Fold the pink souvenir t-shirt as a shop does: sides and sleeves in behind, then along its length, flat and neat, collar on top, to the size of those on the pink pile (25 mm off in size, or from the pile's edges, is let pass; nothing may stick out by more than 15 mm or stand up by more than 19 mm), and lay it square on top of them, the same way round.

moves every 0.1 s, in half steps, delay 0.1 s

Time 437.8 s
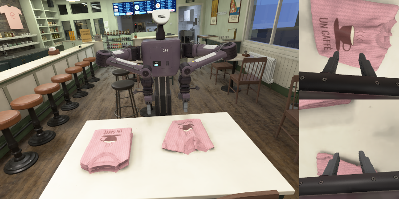C525 R491646509500599486499514599043e424549525 L554646509500599486501486401044e622551522

R499498502 L498498499500502500500
R496500501500498500500 L493498496500506500500
R492500499500496500500 L489500490501508498500
R491498497500494500500 L486500485501512498500
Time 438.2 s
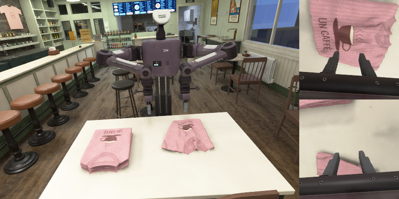C525 R491646509500599486498514599043e424549525 L553646509499599486498486401044e622551522

R489498496500494500500 L483500480499516497500
R489500496499492502500 L481500475499520497500
R485500493499490502500 L476502471501524496500
R484498492499490502500 L473504466501528496500
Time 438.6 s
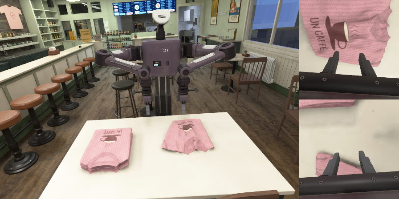C525 R489646508500599486492514599043e422549527 L549646503500599486484487402044e618550519

R480498491499488502500 L470506463499532496500
R478498491499486502500 L470506463499534496500
R480498491499486502500 L468508462499534496500
R480498491499486502500 L468510462501534496500
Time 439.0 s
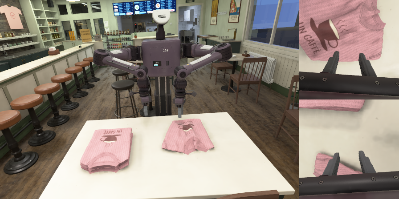C525 R484646505500599486483514598043e419548529 L543648494500599487461488409044e610550515

R480498491499486502500 L472510463501534496500e459496482
R480500491499486502500 L471510465499534496500e457494484
R480500491499486502500 L471512465499534496500
R479498493501488503500 L471514467499534496500
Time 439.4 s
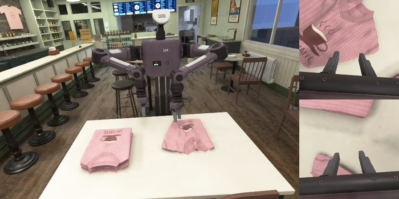C525 R480646503500599486472514595043e416547532 L536651486500599488438491422044e602550511

R480496491501488503500 L470512469499534496500
R480500491499486502500 L470514471501534496500
R480500489499486502500 L470516469501534498500
R480498489499486502500 L468518468501534498500
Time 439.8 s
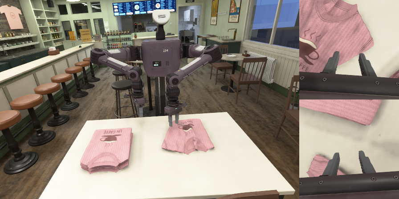C525 R475646501500599486462513592043e413547534 L529654478500599489419493441044e592551508

R482498492499486502500 L468522470501536496500
R482498492499486502500 L470524471501536496500
R480498491499486502500 L471526474501534496500
R480498491499486502500e493492508 L475528475501534498500
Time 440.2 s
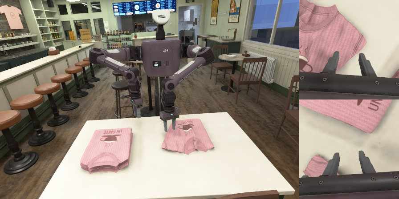C525 R470646498500599486452512587043e410547537 L522660471500600490406497465044e582553507

R480498491499486502500 L478532478501534498500
R484498491499488502500 L481536481499534497500
R484498491501488503500 L486536485499530496500
R484498492501488503500 L492536487501526498500
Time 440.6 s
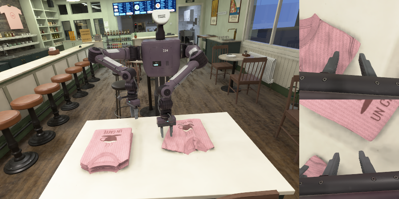C525 R466646495500599486444512582043e408545539 L517667466500600491400499490044e571557507

R485498493499490502500 L496540492500516500500
R491498495499492502500 L499542496
R492498497499494502500 L501542498
R494498498500494500500 L502536501
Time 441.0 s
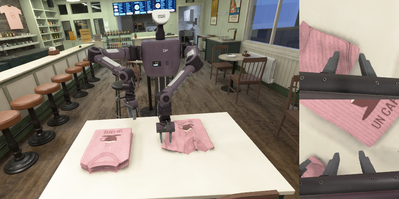C525 R463646494500599486438511577043e407545540 L515677464500600491400500500044e565563508

R496498499500496500500 L502526501
R498498499 L500516500500500500500
L501508503
R501498503
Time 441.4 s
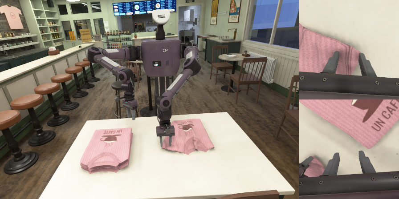C525 R461646493500599486436511576043e407545541 L515682464500600492400500500044e562568509

hold
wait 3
L506498502
L506496502
hold
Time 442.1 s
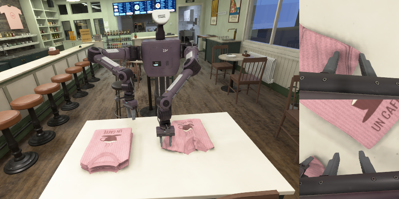C525 R461646493500599486436511576043e407545541 L515682464500600491400500499044e562569509

L503498503
R503498503500498500500
hold
L503504503
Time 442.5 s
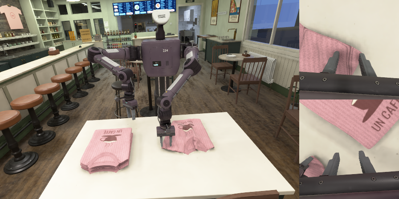C525 R462646493500599486435511576043e407545541 L516682464500600491400500499044e563568509

L502516501
L502524501
L502526501
L502520501
